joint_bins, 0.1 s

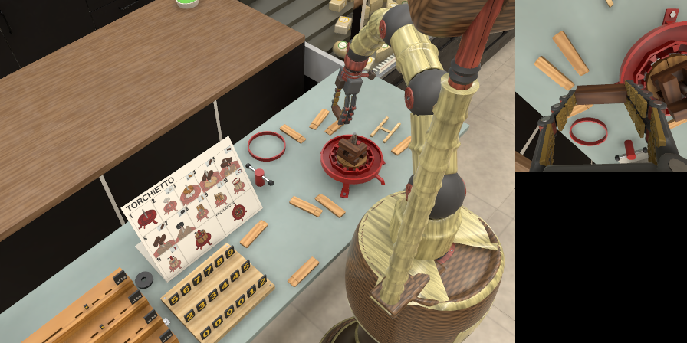R joints 33 35 36 66 15 43 -111, 613 -323 155, 8 15 -98, -92 39 -2, 79. Torso joints 419. Base. Camera -261 724 1415, 52 -38 -76, -64 -76 -5

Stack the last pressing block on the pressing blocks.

131 117 133 139 127 128 104 134 128 128 128 128
